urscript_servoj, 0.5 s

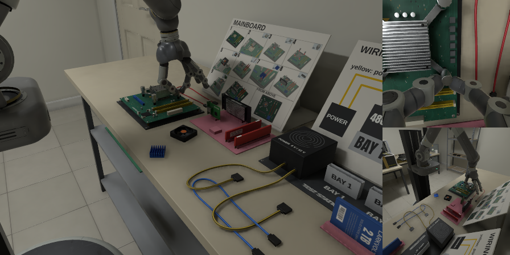R joints -21 31 -9 108 -7 41 3, 600 121 59, 12 -1 -99, 99 -6 12, 5, tips 0 -15 175, 30 98 176, 0 13 176, -30 95 176. Torso joints 700. Camera 142 -760 434, 44 76 -47, 86 -51 -2
servoj([-0.3692, 0.5372, -0.1552, 1.8779, -0.1220, 0.7205, 0.0607])
rq_move(246)
set_thumb([0.000, -0.015, 0.175])
set_index([0.030, 0.098, 0.176])
set_middle([0.000, 0.013, 0.176])
set_ring([-0.030, 0.095, 0.176])
set_torso([0.700])

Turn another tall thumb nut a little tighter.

servoj([-0.3701, 0.5380, -0.1555, 1.8772, -0.1225, 0.7207, 0.0614])
rq_move(255)
set_thumb([0.000, 0.012, 0.161])
set_index([0.030, 0.097, 0.176])
set_middle([0.000, -0.026, 0.154])
